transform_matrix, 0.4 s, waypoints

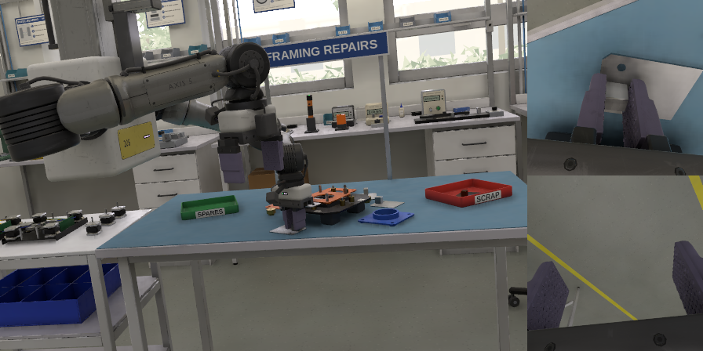R 470 -400 257, 0 0 -100, 47 88 0, 94. L 450 86 22, 0 0 -100, -86 52 0, 19. Base. Camera 679 -1313 412, -20 96 -18, 98 19 -12
right matrix: -0.882 0.472 0.001 0.470 0.472 0.882 0.003 -0.400 0.000 0.004 -1.000 0.257; gripper: 0.094
left matrix: -0.517 -0.856 -0.003 0.450 -0.856 0.517 -0.004 0.086 0.005 0.000 -1.000 0.022; gripper: 0.019
base: 0.000 0.000 0.000

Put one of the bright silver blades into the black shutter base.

right matrix: -0.882 0.472 0.002 0.470 0.472 0.882 0.003 -0.400 0.000 0.004 -1.000 0.257
left matrix: -0.516 -0.856 -0.003 0.456 -0.856 0.516 -0.004 0.092 0.005 0.000 -1.000 0.073; gripper: 0.000
